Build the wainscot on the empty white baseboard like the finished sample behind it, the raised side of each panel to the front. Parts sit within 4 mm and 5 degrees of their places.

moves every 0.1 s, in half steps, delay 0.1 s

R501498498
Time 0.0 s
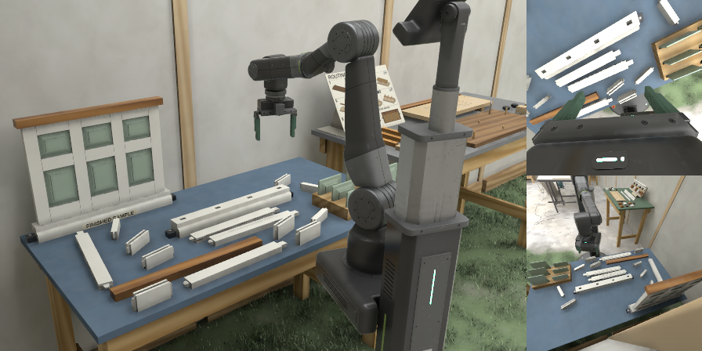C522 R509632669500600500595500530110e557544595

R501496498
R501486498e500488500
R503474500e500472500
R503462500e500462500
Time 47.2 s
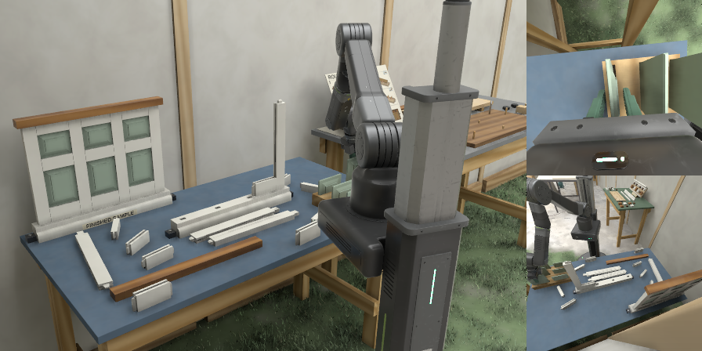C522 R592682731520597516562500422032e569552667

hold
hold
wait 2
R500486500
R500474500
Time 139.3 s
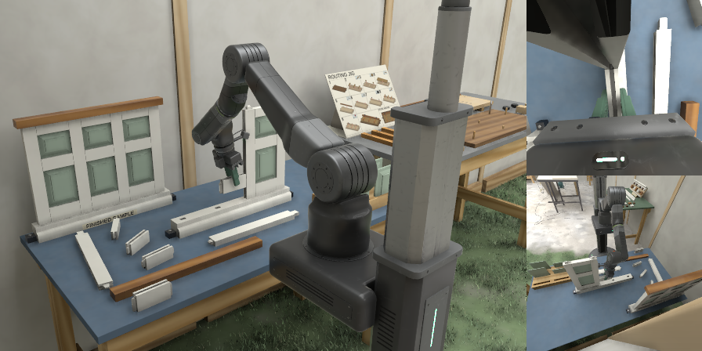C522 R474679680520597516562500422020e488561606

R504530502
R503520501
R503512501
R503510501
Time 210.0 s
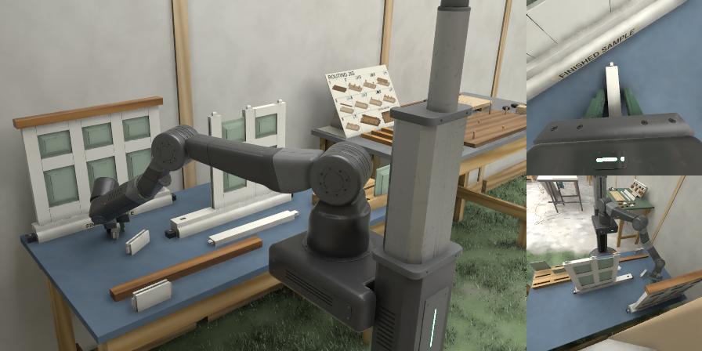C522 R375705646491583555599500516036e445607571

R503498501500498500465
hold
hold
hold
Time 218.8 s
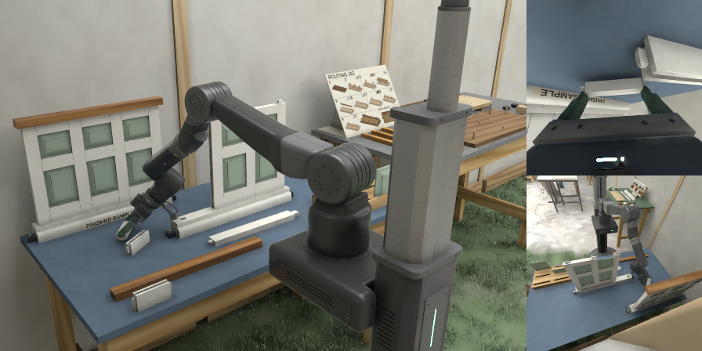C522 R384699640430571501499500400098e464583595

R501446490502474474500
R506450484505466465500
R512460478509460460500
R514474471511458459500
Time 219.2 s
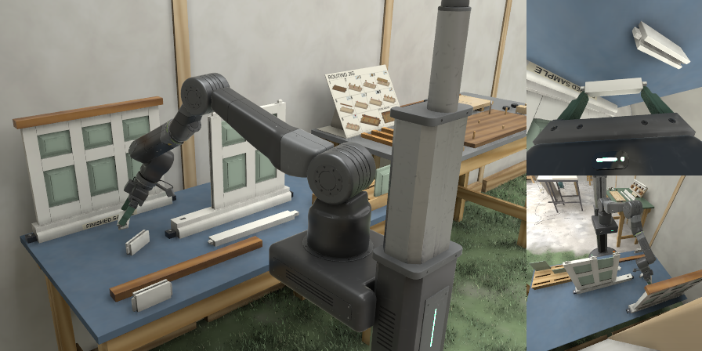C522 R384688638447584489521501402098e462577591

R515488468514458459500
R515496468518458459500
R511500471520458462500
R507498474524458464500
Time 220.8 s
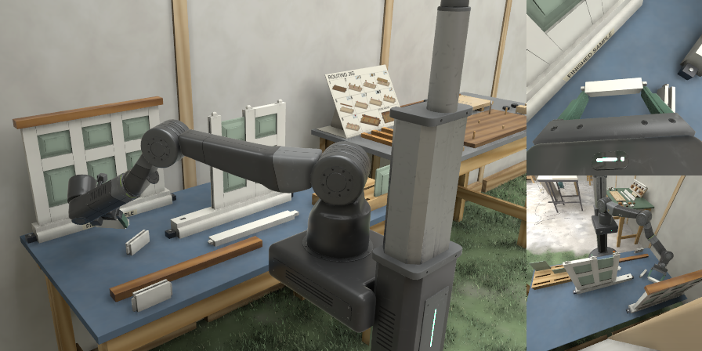C522 R375694632507576565599500489098e441600560

R503538501513486501500
R504530499
R504522499
R503512501
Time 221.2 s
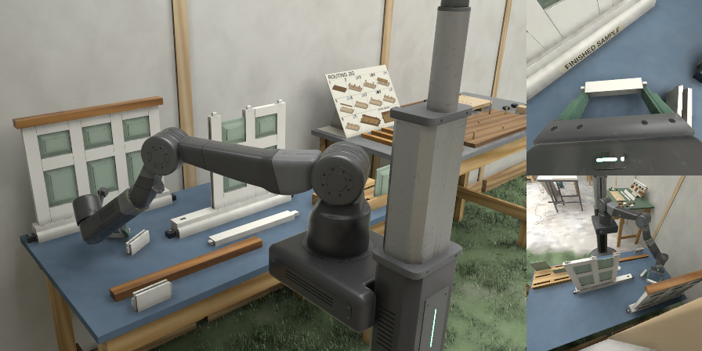C522 R375702632501571571600500498098e440605560

R503504501
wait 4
R503498501
hold
hold
R503498501500500500512
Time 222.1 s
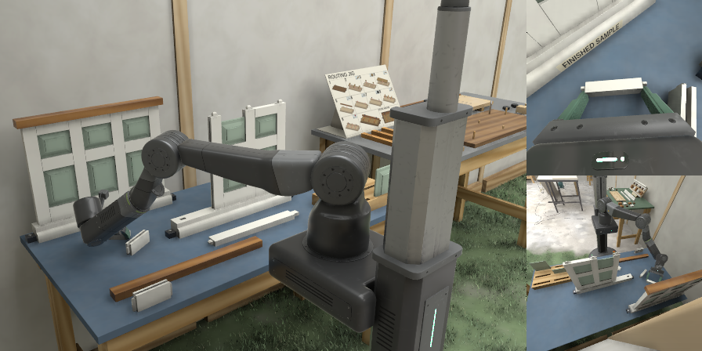C522 R375703632501571571600500498098e441607560

hold
hold
hold
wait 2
R504490495
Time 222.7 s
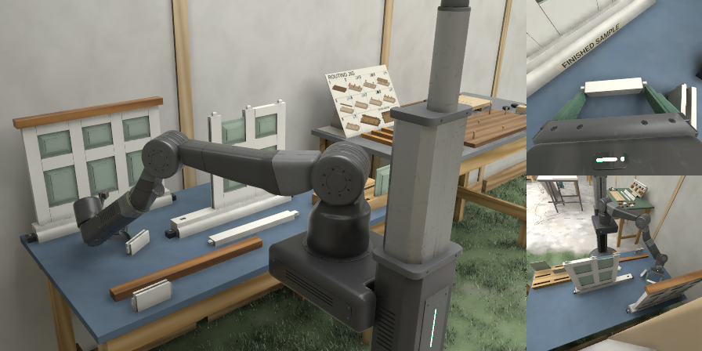C522 R375703632502571571600500498110e441607560

R504476488
R502464482
R500458478
R502464484498496501500
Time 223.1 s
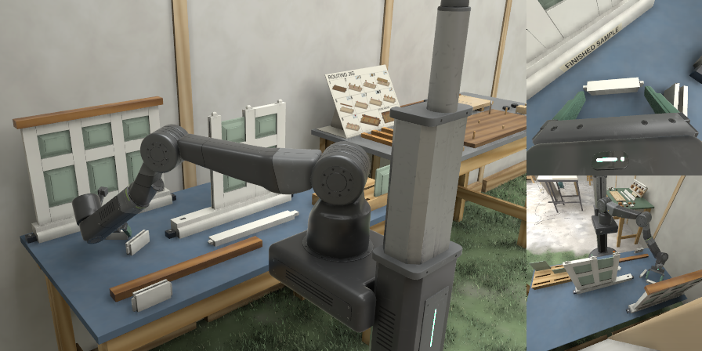C522 R376699630501571571600500498110e440602559

R501476497496486501500
R500486507492474498500
R497488509487464499500
R496488508483452497460
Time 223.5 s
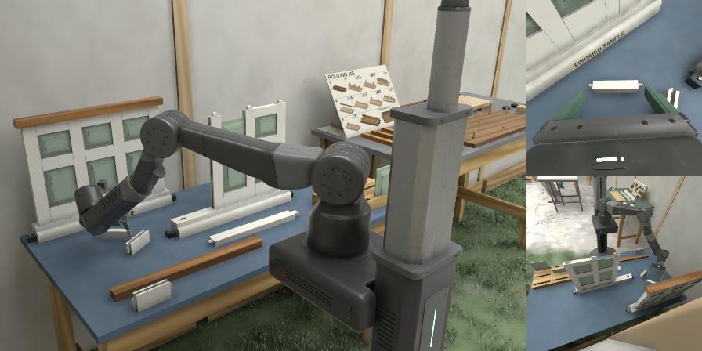C522 R375694629494573568600500509110e441592560

R496486508482442495460
R497488507483442492460
R498490504484448491460
R499492503484454491460
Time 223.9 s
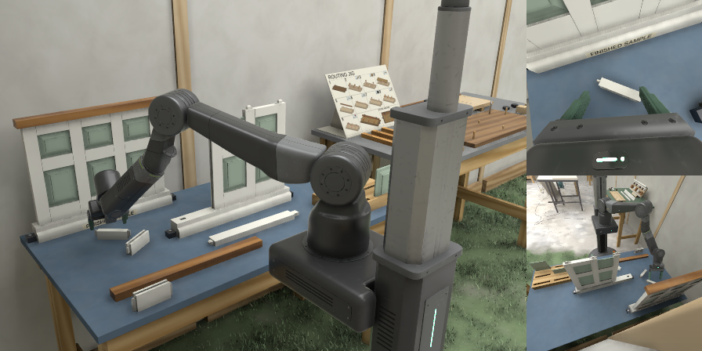C522 R374692631473581551588500547081e446581566

R502490503486454490465
R504490502489452488500
R501490502491448487500
R502490503489442483500
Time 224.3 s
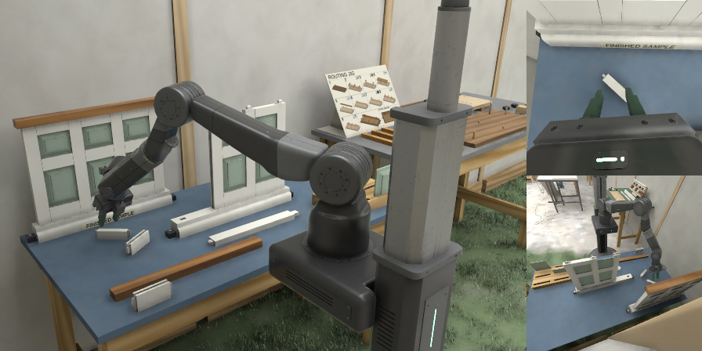C522 R374690632465588532566500575035e449578570

R505490504488440482500
R506490506492442484500
R507492507494448484500
R506496508497458485500
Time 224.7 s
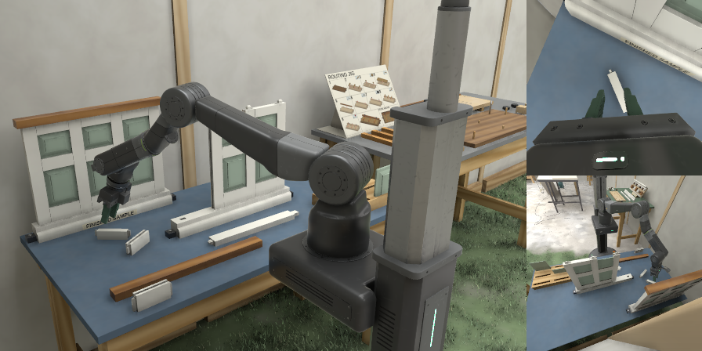C522 R374688633467594510529500596035e451581577

R506500508498470489500
R505506504498480494500
R504506502501490497500
R504502499502496499500
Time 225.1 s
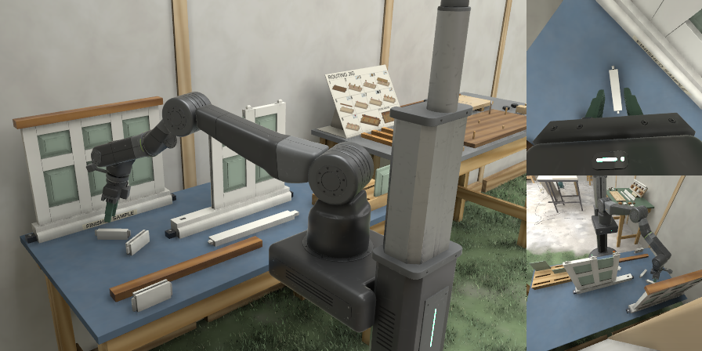C522 R374689635473596501504501600035e451588580

hold
hold
hold
R501510502
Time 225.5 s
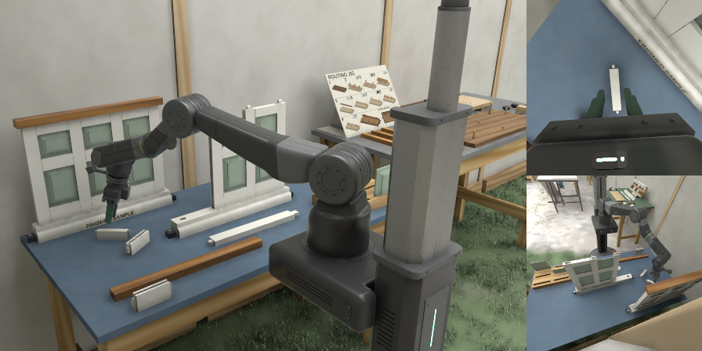C522 R375689635474597501502500600035e451588580

R501522502
R503536501
R502544499
R500546500
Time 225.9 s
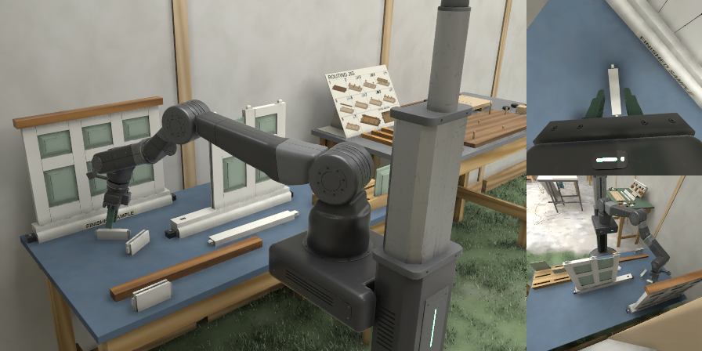C522 R375696635474597501502500600035e451592580

R500540500
R503528501
R503518501
R503508501
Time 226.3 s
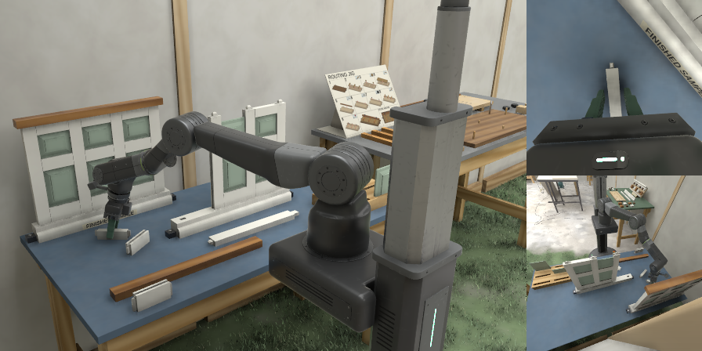C522 R374704635474597501502500600035e450600580

hold
R502496499500500500465
hold
hold
hold
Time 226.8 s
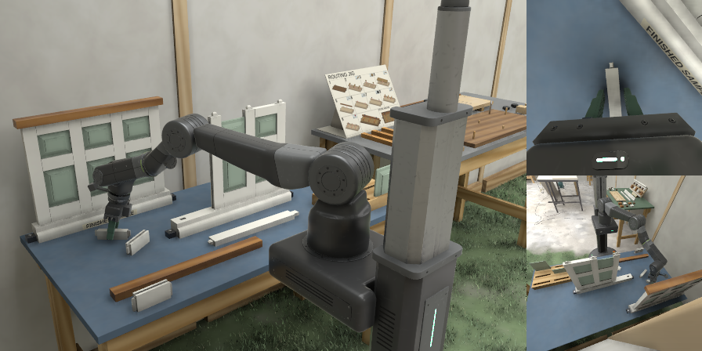C522 R374705635474597501502500600035e450602581

hold
hold
hold
hold
R504482499
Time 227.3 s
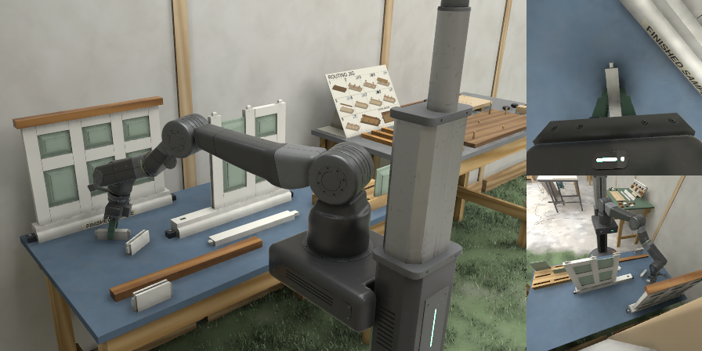C522 R374705635474597501502500600020e450602580

R510464501
R526444502501508502500
R546434503500518500500
R567420506500528500500
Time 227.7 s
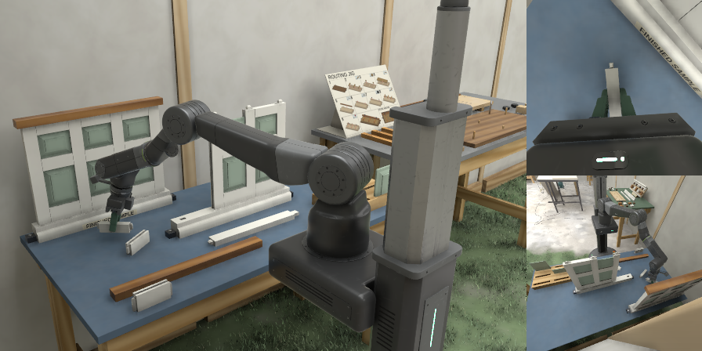C522 R378696635474596502507500600020e451593581

R585416508498538501500
R597414507498548501500
R601416507500552500500
R604420507500556500500
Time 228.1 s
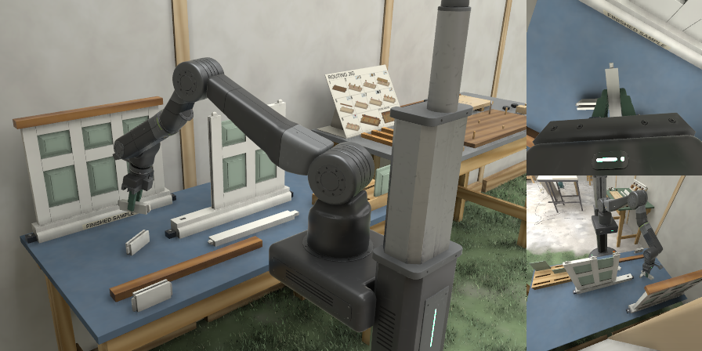C522 R396678637474596510537500593020e459565580

R607422508500560500500
R607424508502564499500
R608426509503566501500
R607428508501566502500
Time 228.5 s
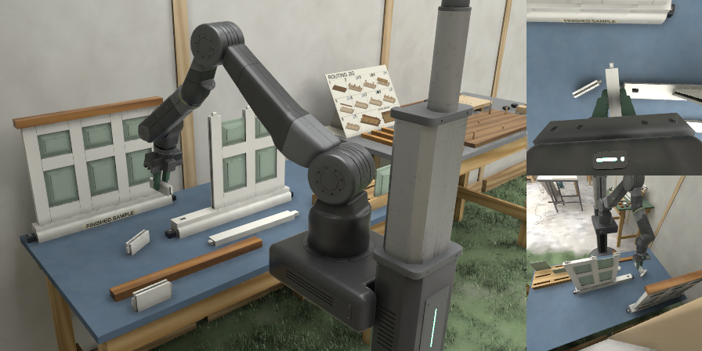C522 R419661639481596521575500566020e472543576

R608430507500566500500
R609432508502566499500
R608432509502566499500
R606428511502566499500
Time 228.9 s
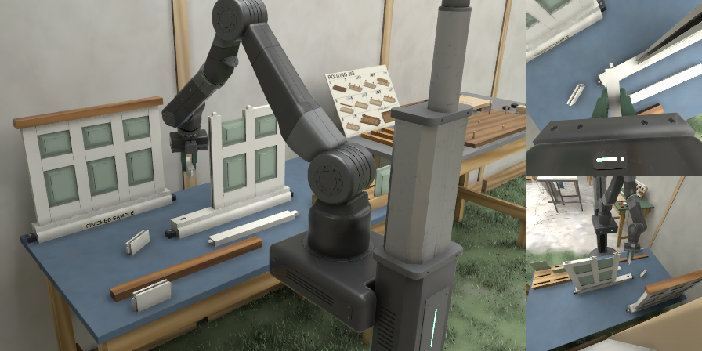C522 R443646640493596528597501522020e486527571

R607428512502566499500
R608426517502564499500
R607424522502562499500
R604420529502562496500
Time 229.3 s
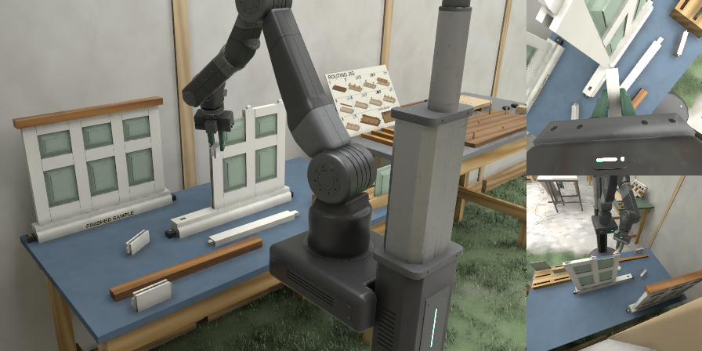C522 R466630643507595529597501474020e500517567

R596420539502558496500
R578424551502550499500
R557432560502544499500
R528446570501538497500
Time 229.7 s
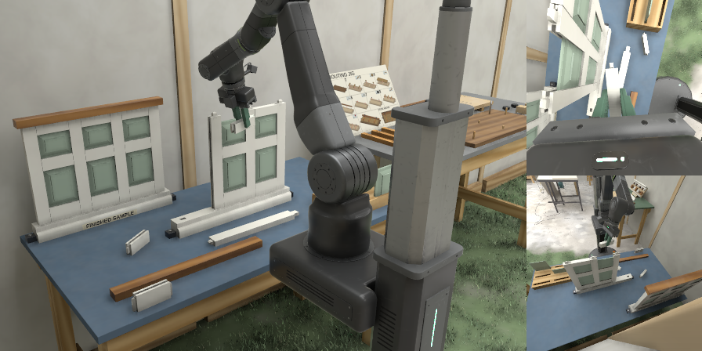C522 R485614653519595525578501437020e510512566

R500462575501530497500
R481478566500520500500
R476488550500512500500
R481492532502506499500
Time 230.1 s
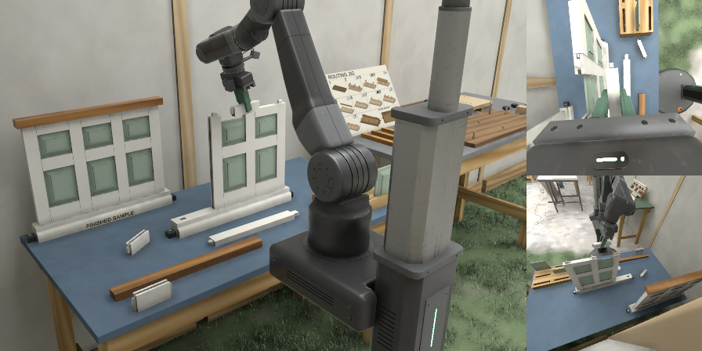C522 R485607668524595520564500423020e508518576

R486496519
R493498507
hold
hold
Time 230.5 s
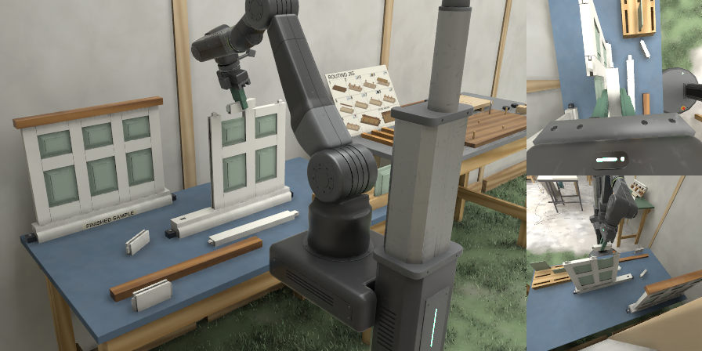C522 R482606672525595520562500422020e505522581

hold
hold
hold
R501498497
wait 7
R492498506
R482498517
R475500524
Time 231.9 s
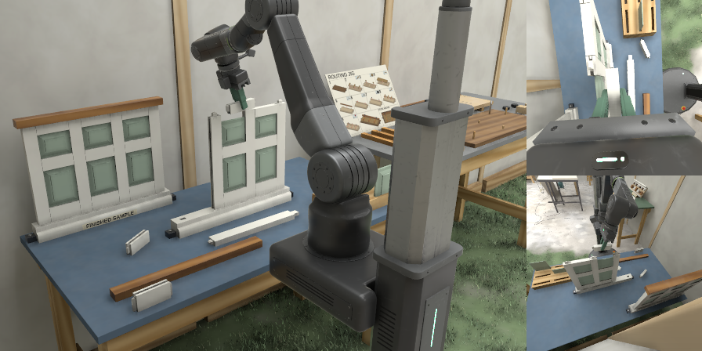C522 R482606672525595520562500422020e504523581

R475502527
R480500523
R485500517
R490500509
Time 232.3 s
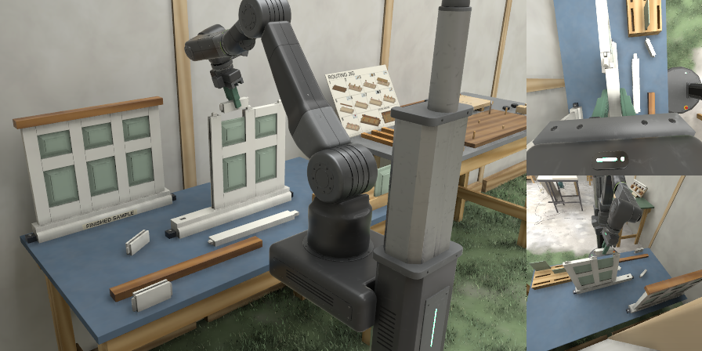C522 R476607678525595520562500422020e500528586

R494500506
R498504501
R502508499
R501510497
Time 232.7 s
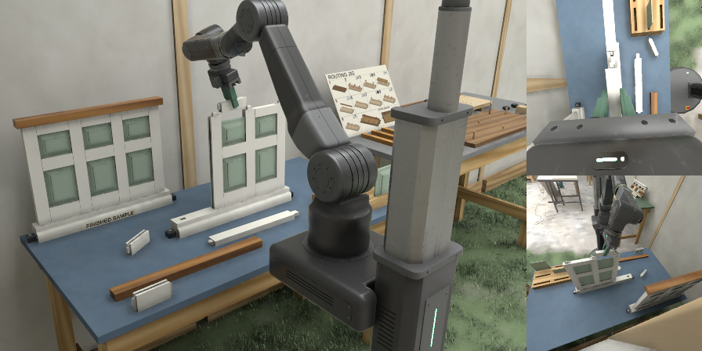C522 R474607680525595520562500422020e499530588

R501508497
R497506495
R494502492
R494502492
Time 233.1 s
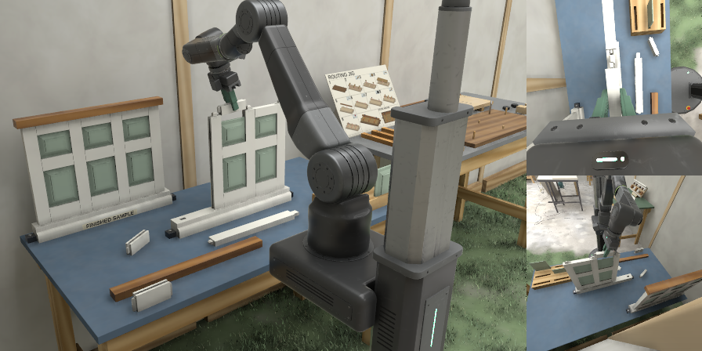C522 R474609680525595520562500422020e498530588

R499504496
R502506499498500504500
R503506501494500506500
R503506501496500508500
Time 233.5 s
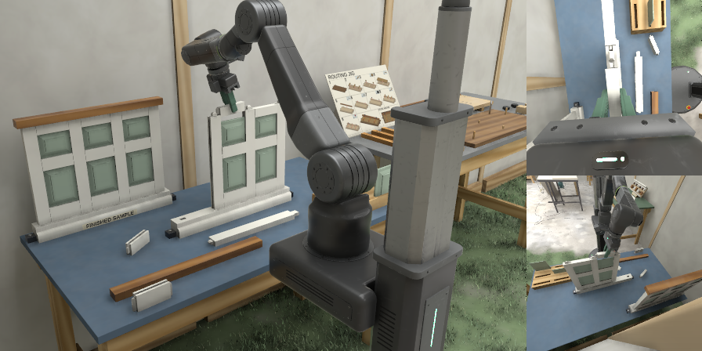C522 R473611679524595520562500422020e498531588

R504510499496500508500
R503512498
R501516497498500501500
R499516498
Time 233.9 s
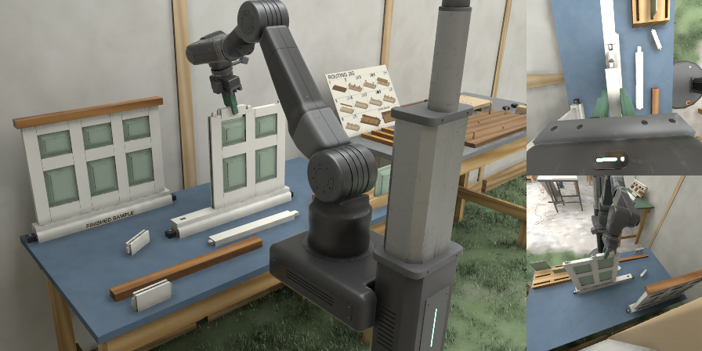C522 R474613680520597517562501422020e499531589

R502516499
R502514499
R501510497
R501504497
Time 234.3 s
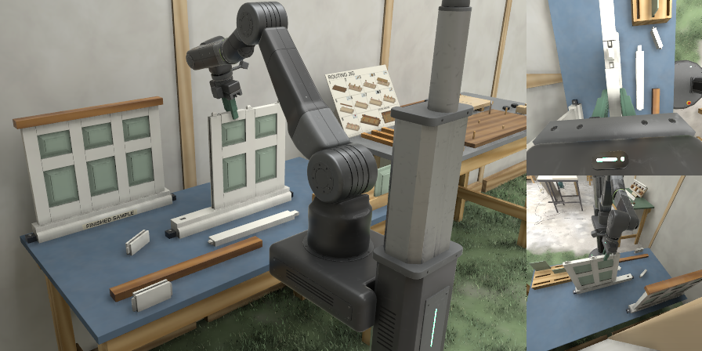C522 R474617680520597516562500422020e499532590

hold
hold
R501502497500500500516
hold
hold
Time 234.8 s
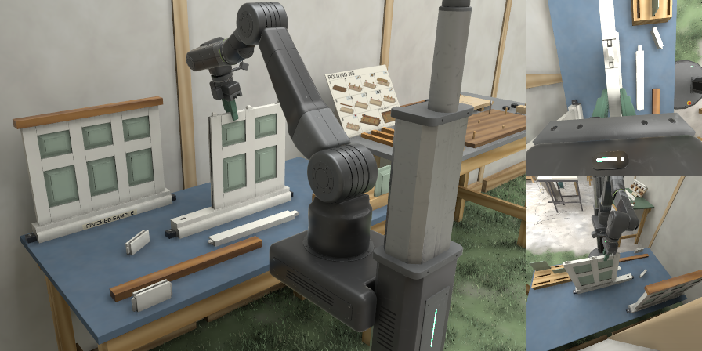C522 R474618679520597516562500422020e499532590

hold
hold
R502496499
R502488499
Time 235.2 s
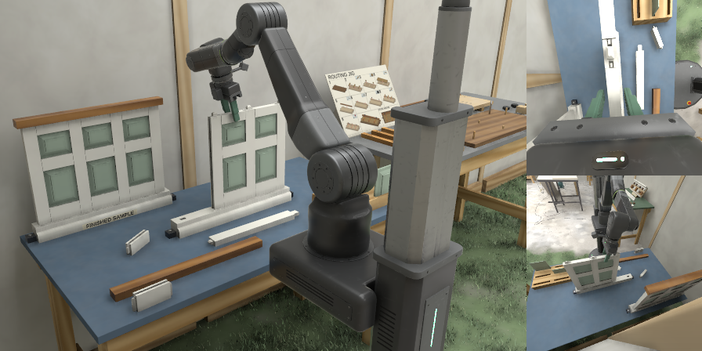C522 R474618679520597516562500422036e499532590

R501476497
R499456496
R499436491
R494434477
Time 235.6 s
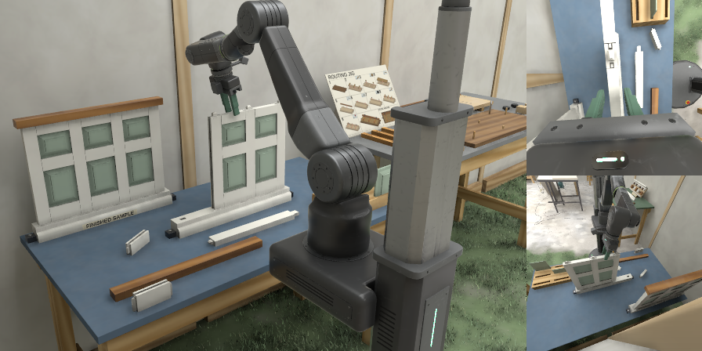C522 R474611679520597516562500422036e499531589

R486446454
R476466429
R468488410
R465508401
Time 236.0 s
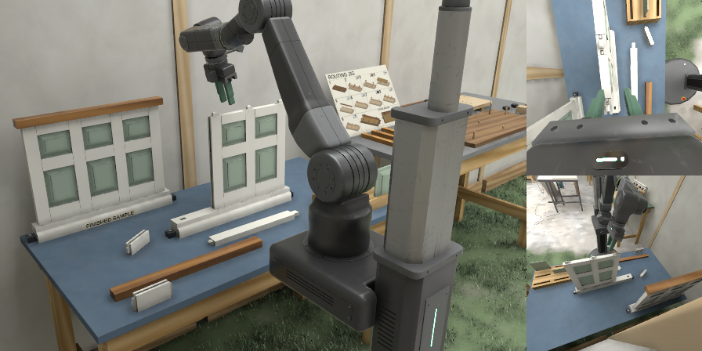C522 R470602668520597516562500422036e501524581

R465522398
R466532400
R467536401500498500500
R468540403
